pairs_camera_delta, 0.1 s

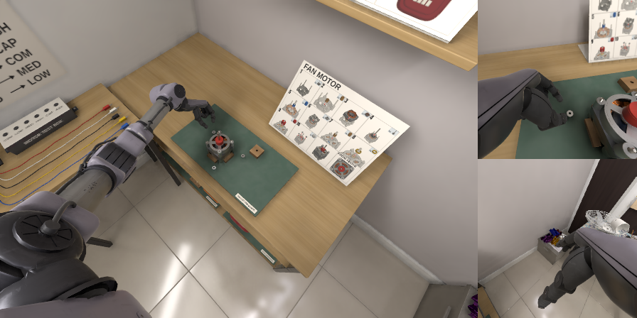R 430 385 463, 12 14 98, 94 32 -16, 96, tips 15 -12 123, 26 105 124, 5 106 125, -16 106 122, -40 102 103. L -128 -154 936, 35 70 62, -55 69 -46, 13, tips 15 -27 124, 22 -66 125, 5 -43 74, -11 -40 66, -27 -38 59. Base. Head 43 63. Camera 833, 0 -45 -89

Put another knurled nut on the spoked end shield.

R: position x=+0 y=+0 z=+0 rotation rx=+0.0 ry=-0.1 rz=+0.0 | L: position x=-2 y=+2 z=+8 rotation rx=-0.5 ry=-0.3 rz=-1.2 thumb thumb_x=+0 thumb_y=-1 thumb_z=+0 index index_x=+0 index_y=+1 index_z=+0 middle middle_x=+0 middle_y=+0 middle_z=+0 ring ring_x=+0 ring_y=+0 ring_z=+0 little little_x=+0 little_y=+0 little_z=+0
